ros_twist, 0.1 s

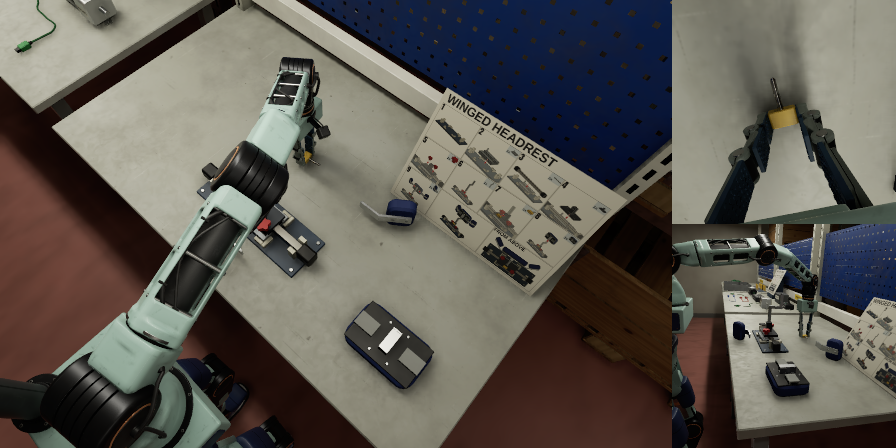R 652 268 880, 0 0 -100, -99 -16 0, 31. Base. Camera 210 -247 1830, 33 30 -90, 68 -73 0

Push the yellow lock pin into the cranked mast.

twist: {linear: {x: -0.011, y: -0.002, z: 0.158}, angular: {x: 0.00, y: -0.01, z: -0.47}}
gripper: {position: 0.000}
cmd_vel: {linear: {x: 0.000, y: 0.000}, angular: {z: 0.00}}
